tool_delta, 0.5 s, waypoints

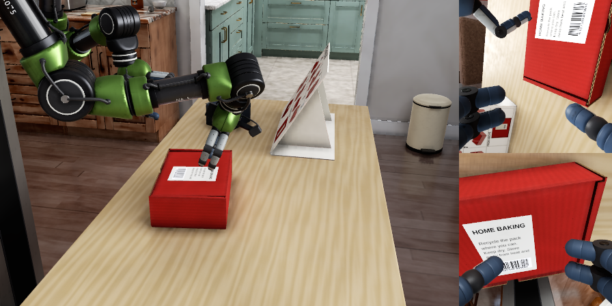R -50 472 1006, -38 92 -9, -6 -12 -99, 55, tips 0 -38 134, 12 35 134, -12 34 135. L -157 391 1152, 69 72 -9, -72 70 2, 54, tips 0 36 134, 12 -35 135, -12 -35 135. Base. Camera 600, 0 41 91, 100 0 0

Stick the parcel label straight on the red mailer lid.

R481584455509512511499t500502499i500501500m500502500 L501500500500500500501t500500500i500500500m500499500 B500500500
